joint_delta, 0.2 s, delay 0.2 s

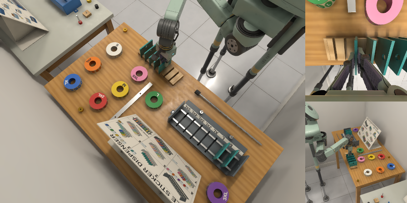R joints 105 101 -72 128 -70 97 29, 502 -220 69, 0 0 -100, -5 -100 0, 5. Torso joints 581. Base. Camera 896 109 904, -22 -26 -94, -70 72 -3

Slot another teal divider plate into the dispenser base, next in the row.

R493527545482548522506495
